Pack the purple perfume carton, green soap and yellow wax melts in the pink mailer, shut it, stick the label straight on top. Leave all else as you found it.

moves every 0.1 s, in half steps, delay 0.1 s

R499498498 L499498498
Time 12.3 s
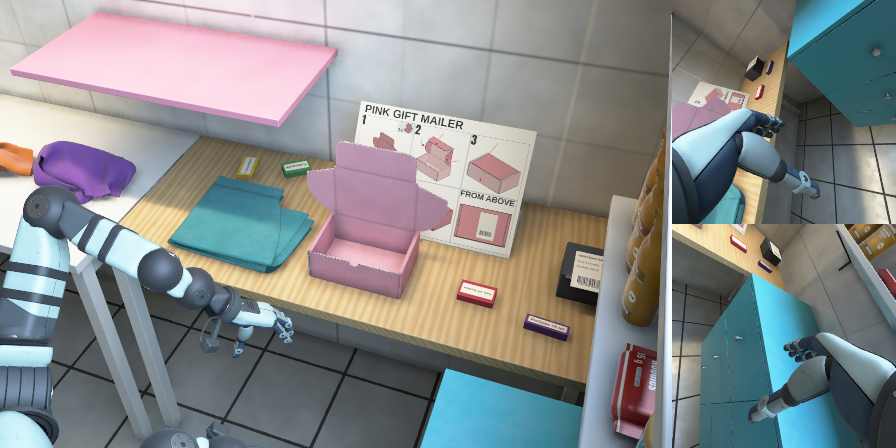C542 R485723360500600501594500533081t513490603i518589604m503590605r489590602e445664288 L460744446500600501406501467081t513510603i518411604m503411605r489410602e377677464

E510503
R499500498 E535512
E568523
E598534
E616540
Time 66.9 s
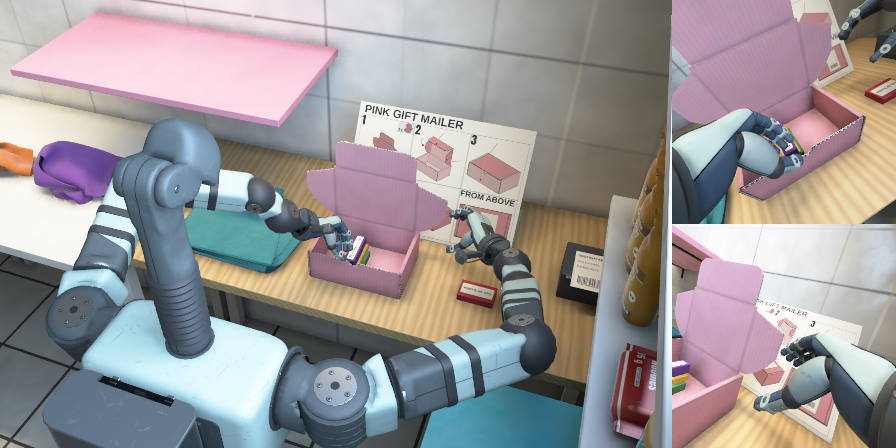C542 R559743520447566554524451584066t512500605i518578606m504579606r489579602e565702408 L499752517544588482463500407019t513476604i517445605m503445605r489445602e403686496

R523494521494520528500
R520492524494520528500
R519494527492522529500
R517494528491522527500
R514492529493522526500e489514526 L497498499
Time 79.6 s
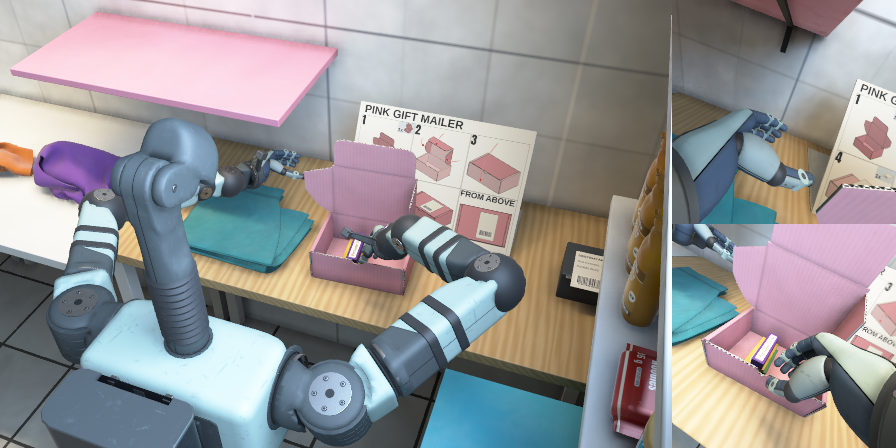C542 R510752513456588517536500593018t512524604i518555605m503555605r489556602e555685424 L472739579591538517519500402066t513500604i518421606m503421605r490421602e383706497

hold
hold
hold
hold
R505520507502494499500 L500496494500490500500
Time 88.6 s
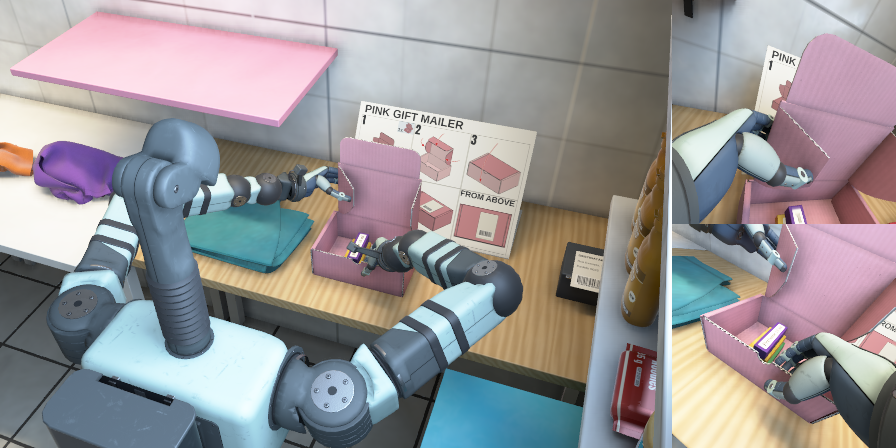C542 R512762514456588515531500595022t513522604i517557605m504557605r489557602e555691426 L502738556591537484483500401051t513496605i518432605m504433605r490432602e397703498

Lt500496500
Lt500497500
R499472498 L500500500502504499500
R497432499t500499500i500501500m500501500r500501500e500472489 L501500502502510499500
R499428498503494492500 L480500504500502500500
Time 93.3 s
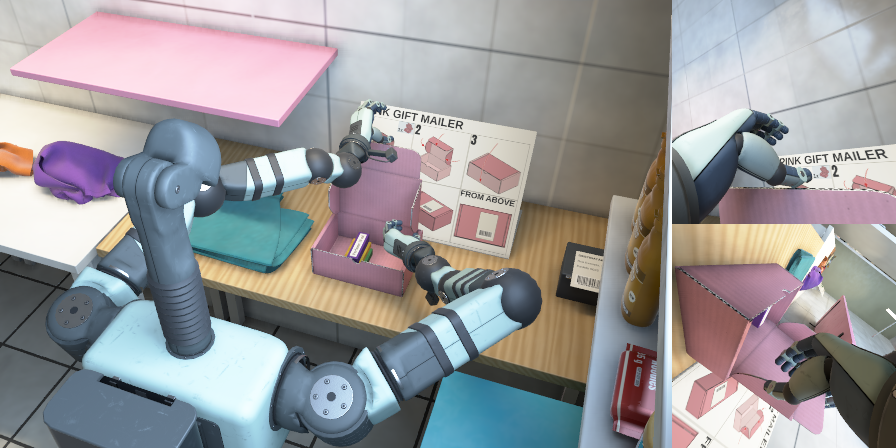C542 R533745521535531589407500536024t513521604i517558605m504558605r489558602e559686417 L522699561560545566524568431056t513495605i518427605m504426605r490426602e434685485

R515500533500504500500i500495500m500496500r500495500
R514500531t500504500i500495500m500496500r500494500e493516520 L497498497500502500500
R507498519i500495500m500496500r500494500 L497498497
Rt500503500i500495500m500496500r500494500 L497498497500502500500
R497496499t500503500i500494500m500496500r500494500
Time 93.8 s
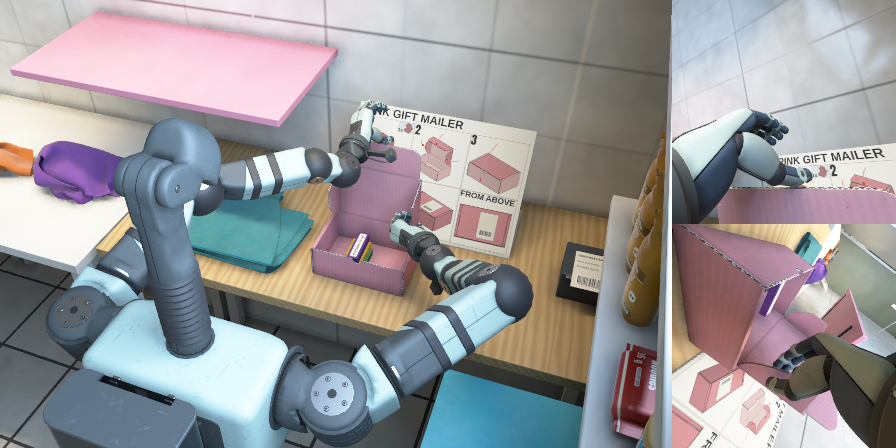C542 R537746528536531588408500538012t513526604i517550606m504551605r489549602e557688422 L522699561561546565523568431056t513495605i518427605m504426605r490426602e433685485

Rt500504500i500494500m500496500r500494500 L496498495499502498500
Ri500494499m500496500 L494506481503498497500
Rt500504500i500495499m500495500 L493514466507494497500
Rt500499500m500495500 L489516457509492496500
Rt500501500i501500500m500499500 L484516455511492496500
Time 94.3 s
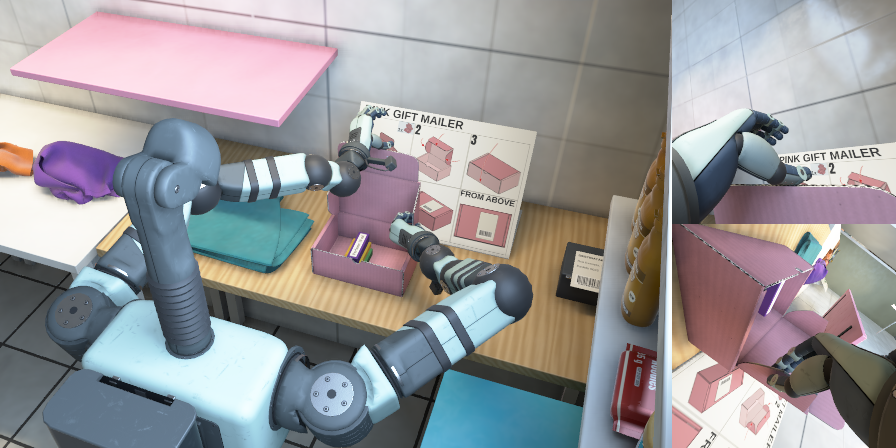C542 R537746528536531588408500538002t513529605i518543605m504545605r489543603e557688422 L521700556560542568526570433054t513493605i518427605m504426605r490426602e432684486

Rt501511496i499495498m500499499r500497499 L482520454
Rt502523490i499490495m500497497r501496498 L480526456504498499500t499503499
Rt503529486i498485492m500494496r501495497 L483534462498502501500
Rt503527487r501494497 L486544469493506505500
Ri498485492r501495498 L491550478486512508500t497504500e476516516
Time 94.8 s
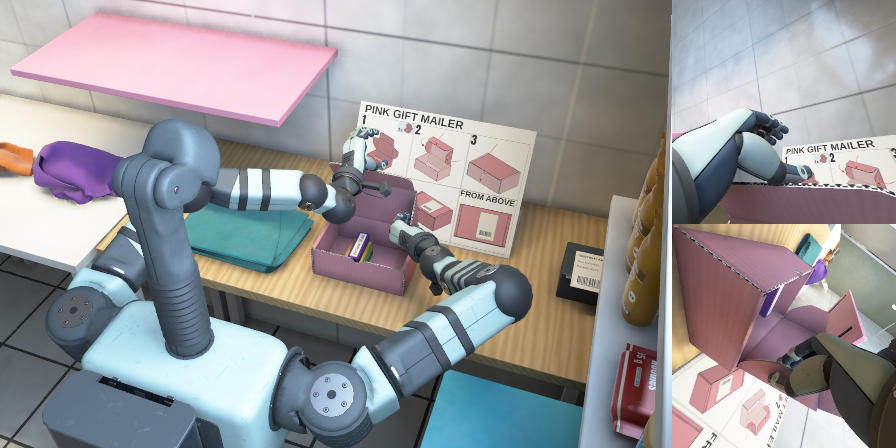C542 R537746528536531588408500538000t514532604i518541605m503543604r489543602e557688422 L517706545560539570528571436054t514494604i518427605m504426605r490426602e428685488

L494552485478516511500t497503500
Rt502526487 L495540493477518511500t497502500
L497526497475522512500t496503499
L498524501475522512500
L500526504477520511500t494505499
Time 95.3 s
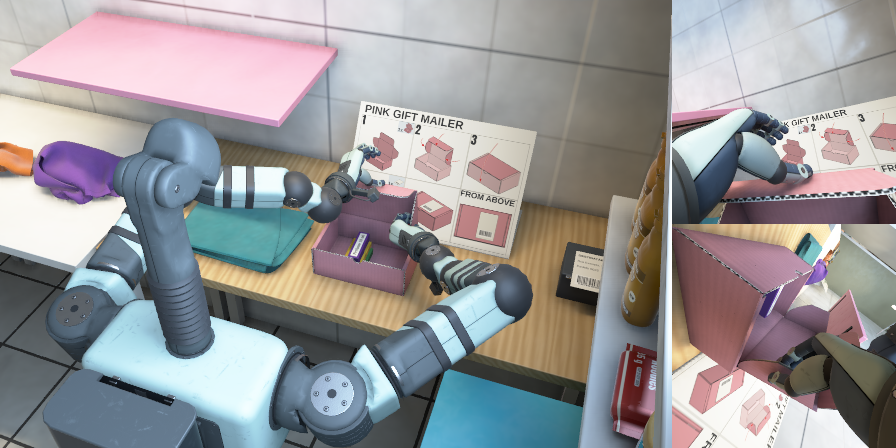C542 R537746528536531588408500538000t514532604i518542605m503543604r490543602e557688422 L517716543565558549510557419053t516492605i518427605m504426605r490426602e420687492

L503530507477518511500t492507499
L504530509477518511500t491509499
L505530507477520513500t489511499
L506528509477520513500t488512500
L505528507477520513500t487512499
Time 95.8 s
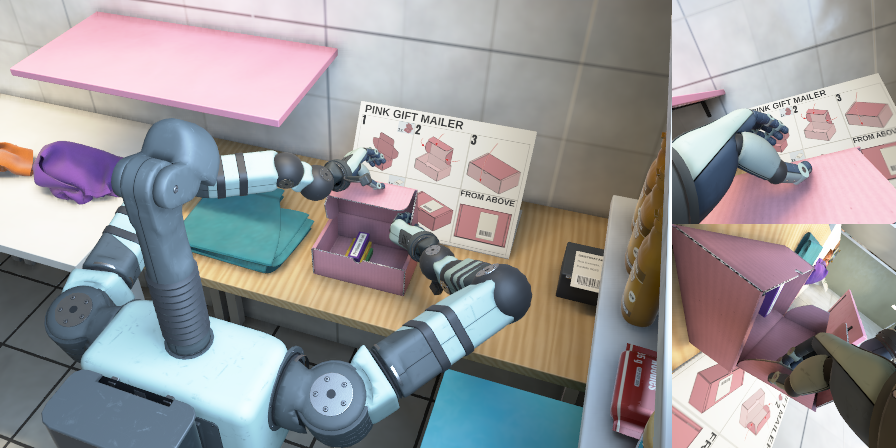C542 R537746528536531588408500538000t514532604i518542605m503543604r490543603e557688422 L518720544566570526493540409051t517490604i518427605m504426605r490426602e417686493

R499496496 L503528503477522513500t487512499
R498498494 L504526499479522513500t488509498
L504518499481522512500t491503499
R497502493 L501518497478522511500t493498499
R497502493 L500518496478522511500t498498500i500501500m500502500r500501500
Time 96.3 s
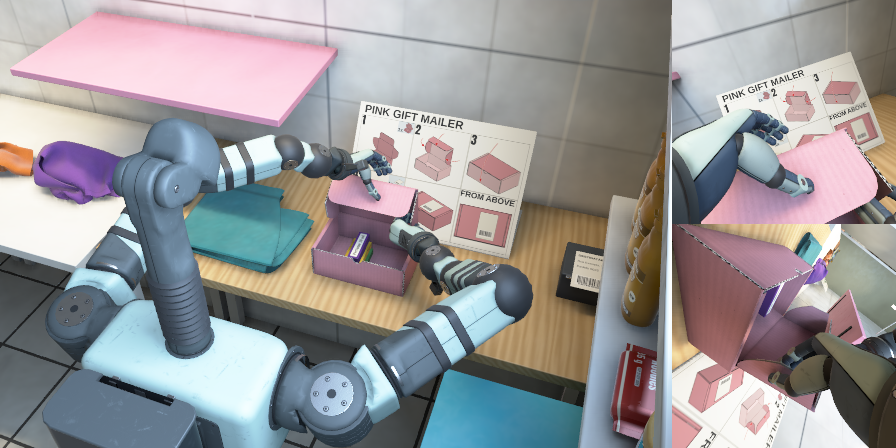C542 R537746528536531588408500538000t513532604i518542605m503543604r490543603e557688422 L520725544559580494469516406065t509505603i518427605m504426605r490426602e420686492

R495502493 L499520496477514511500t502492501i500504500m500505500r500505500
R494504491 L496522495475504512500t503489501
R496504491 L494524491473500513500t502486501i500504500m500505500r500505500
R496506491t502520491i499488494m501496498 L493524488473500513500t500498501i500505500m500505500r500505500
R494506491t500507498i500496499m500499500r500499499 L495520487472500511500e574538453
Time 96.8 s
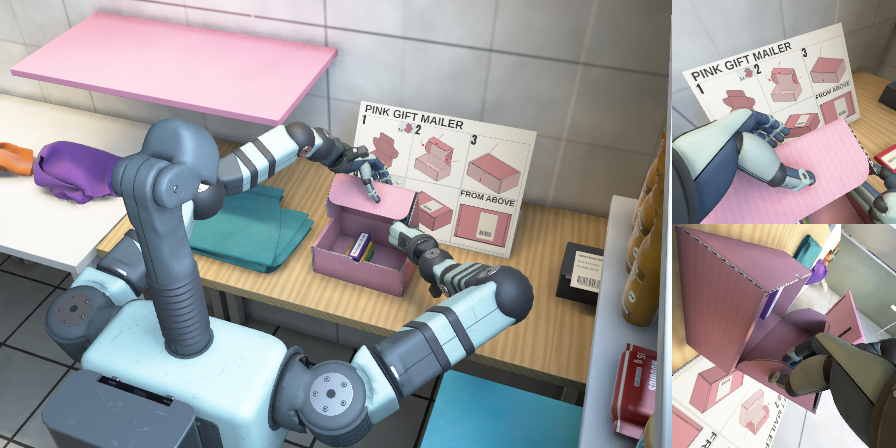C542 R536746527537530588408500538000t513532604i518542605m503543604r490543602e557689421 L520729542550581469462488408055t515499604i518431605m504432605r490432602e434687486

R494504491t500499500i501500500m500501500r500501500 L497516486476500510500t497494501i500501500m500501500r500504500e542538475
Ri501500500 L495510487484500509500t498487500i500502499m500500499e513524495
R497502497t501499500i500500499m500501500r500501500 L492506490
Ri500501500m500501500r500501500
Rt501498500i501503500m500503500r500504500 Lr499501499
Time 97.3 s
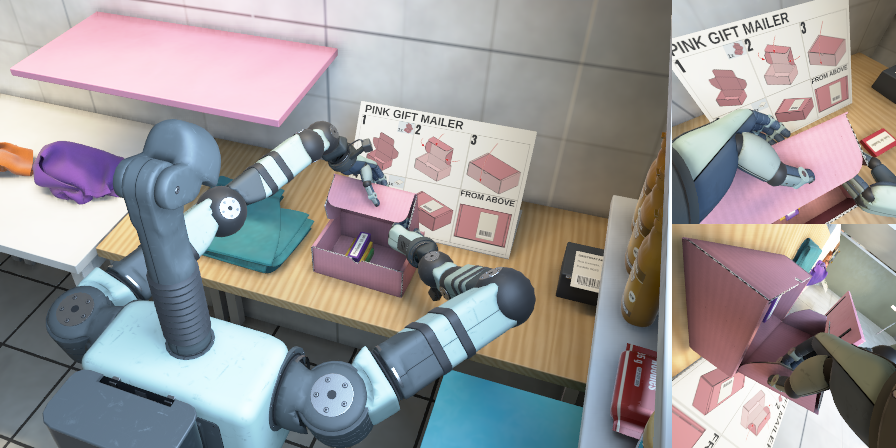C542 R536747526536531588408500538002t512529604i517543605m503544604r490544603e558689421 L519731539544579457463472411050t515497605i517435605m504434605r490433603e443693480

Rt501494500i501510500m500508501r500509500
Rt500490500i500513500m500511501r500513500 Lr499501500
Ri500512500m500511501r500509499
Rt500495500r500507500 Lr500501500
Lt498494500
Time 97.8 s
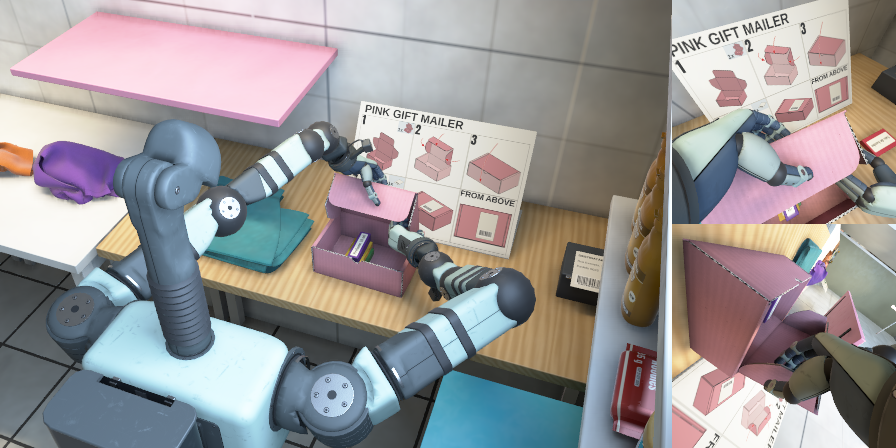C542 R536747526536531588408500538023t513521604i518556605m503556605r490556602e558689421 L519731539544579457463473411048t515495604i517435605m504434605r490431602e443693480

R490498480 L496506495500500500500
R477498447r500501500 L496508495e493498505
R470498424 L495510493502500499500e487490510
R471498417 L493508492504500499500
R493498423 L493510492504500499500
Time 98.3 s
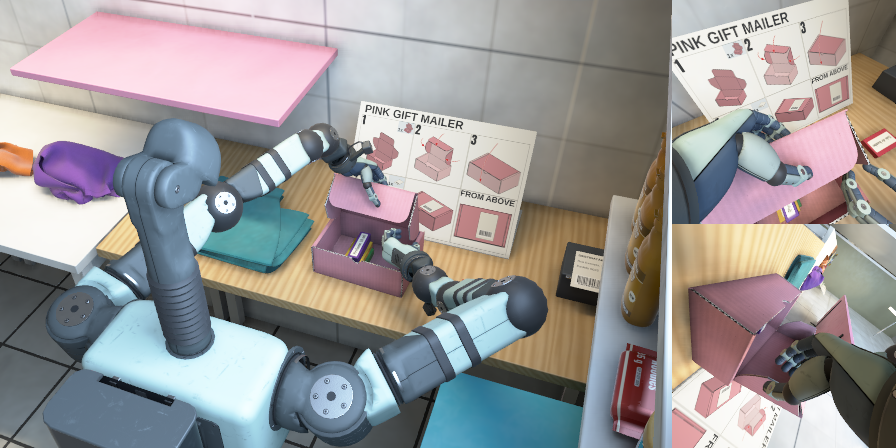C542 R532747514536531588408500538026t513520604i518558605m503558605r490559602e560687415 L519732539545579458462474411047t515494604i517435605m504434604r490432602e441691481

R529498432 L492510490506500498500t498492500i500503500m500504500
R555498450499502507500t500498500i500503500m501503500r500503500 L490514485510500494500
R568498475497504520500 L486514475520500490500e419486545
R575500498495504532500r500502500 L484514470526500490500e416498542
R581502515494506535500m500501500 L486516469528500489500
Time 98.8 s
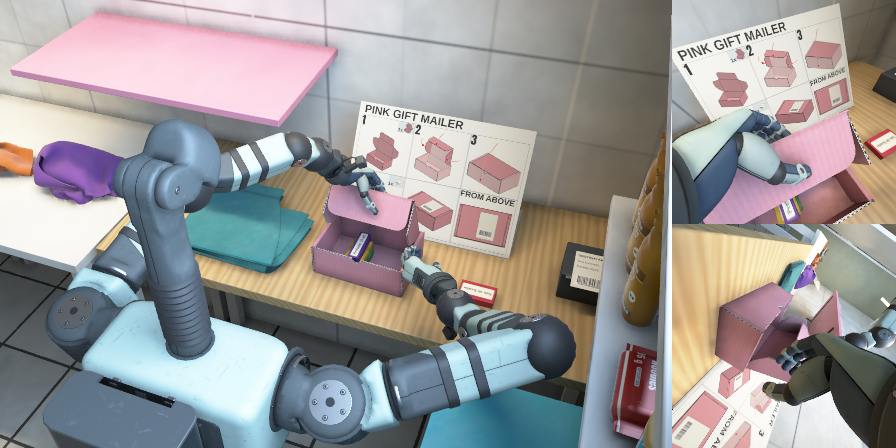C542 R543747500535536587409491540030t513518604i518561605m504561605r490561602e566688397 L518735536549581468461487409043t514492605i517438604m504434605r490431602e428685488

R587502524495506536500 L486520469529500486500i500501500m500505499
R586502528497508536500 L486522469529500486500
R589504529497510536500 L486526469529500486500
R589504529497510536500 L486528471531502486500
R588504527497512536500 L486530471531502486500
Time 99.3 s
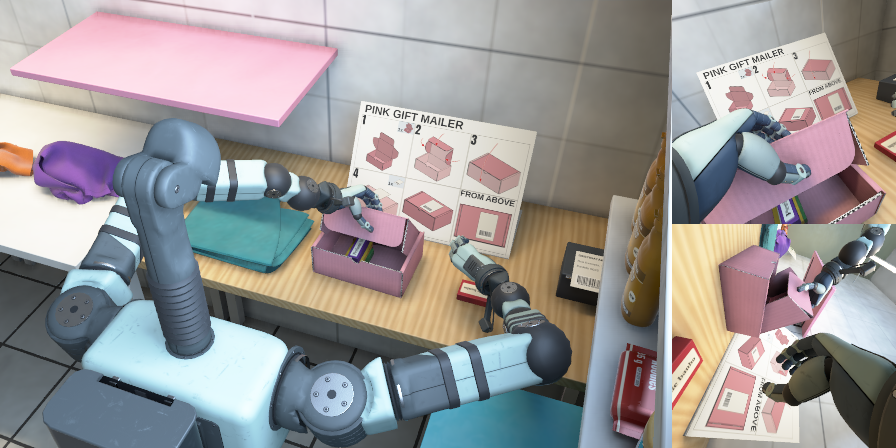C542 R568749507526550583420463547031t513518604i518561605m504561605r490562602e567695399 L515740530559580491462518409042t514491605i517439605m504434605r490431602e411687495

R588504525497514536500 L487532473528500484500t500493499i500501500
R586504522498514533500 L489532477528500484500
R586502515498516533500 L490534480529500486500
R583502508500516532500 L491532482526500490500t500494500m499506499
R574500503500516528500e469580542 L492528486520500490500
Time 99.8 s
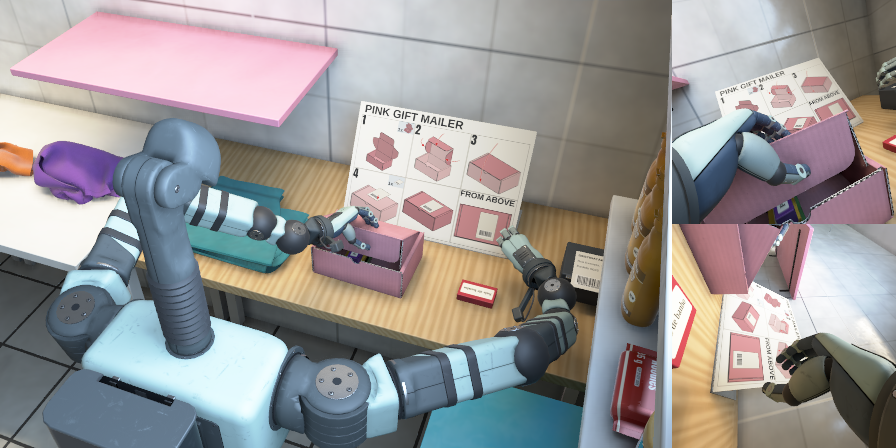C542 R592751513517559579443441557031t513518604i518561605m504561605r490562602e564710410 L513747525569571513466548419042t514491604i517439605m504434605r490430602e406694497

R569498496500516526500e463570547 L494522490516500491500t500495500m499505499r500502500
R569494483498518529500 L490510487508500499500t500498500m500502500r500501500
R567496469499520530500 L490496480499500507500t501500500i500499500m501500500r500499500e492496501
R558490456499520530500e493504509 L492490480489500515500m501500500
R544484448500518532500e515496477 L494494485480496521500t500500499i500499500m501500500r500499500
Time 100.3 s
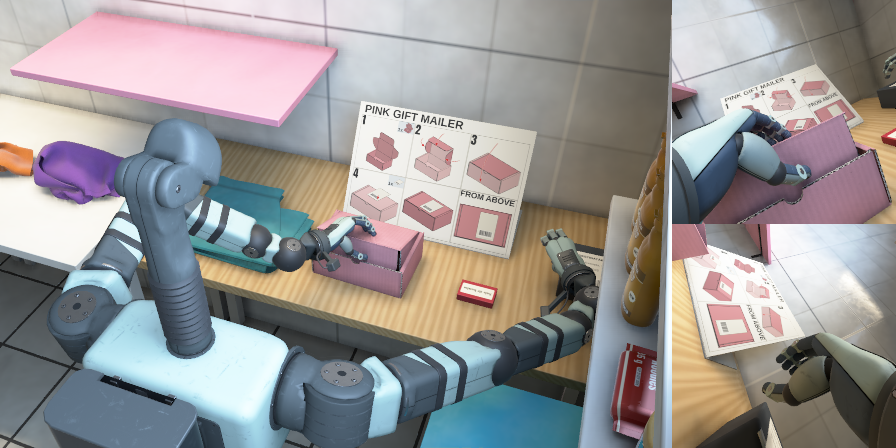C542 R611752509512564576471429564031t513518604i518561605m504561605r490562602e556725420 L511750521569570518466554423045t514493604i517438605m504432605r490429602e407696497

R536480445499520530500e539482431 L497500488477494524500t500501500i500498500m500499500
R526482440499520530500e548468405 L497508488477494529500t500503500i500497500m500498500r500498500
R517482435500520532500 L497514486478494530500t500503500i500496500m500497499r500497500
R510482438500520532500 L493518488478494530500t500501500
R505482442499520530500 L494518491480494530500
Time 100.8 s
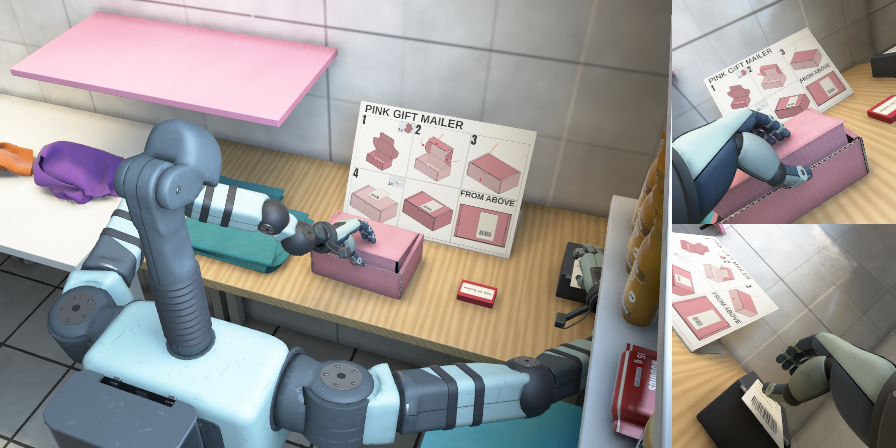C542 R620748493506567574506426567031t513518604i518561605m504561605r490562602e565718401 L510752518549587505460527412050t514494604i518435605m504428605r490424602e410692496

R505484447499518530500 L495518493481496529500
R501490465499512520500 L498514494484498526500m500501500
R497496486499504507500 L499510498487498522500r500503500
L498510501493500514500
L498512501r499504500
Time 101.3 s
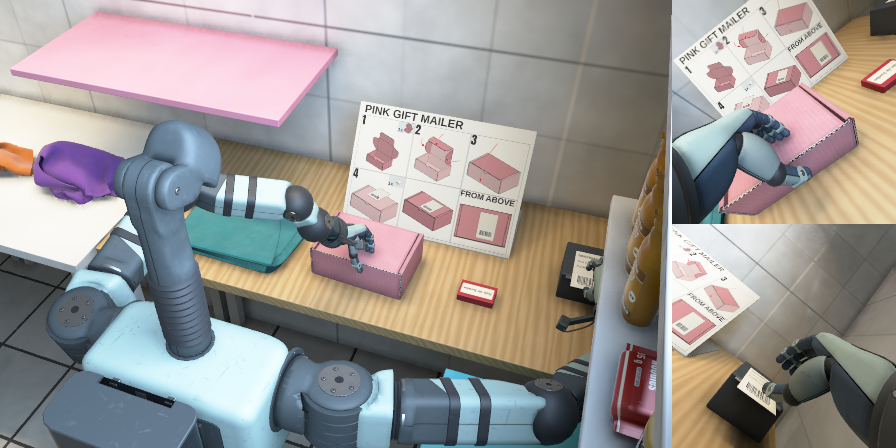C542 R622746484503568573527429565031t513518604i518561605m504561605r490562602e568710385 L510756516529595493460506409051t514494604i518434605m504428605r490423602e421689492

L497514499499500503500
L497512497
Lm499499501r498504501
R498498501
R498498501 L495510498t499498500i500500501m499500501r498505502
R506514510493500503500 L487494505497512503500t499494501i500504501m499504501r499507501
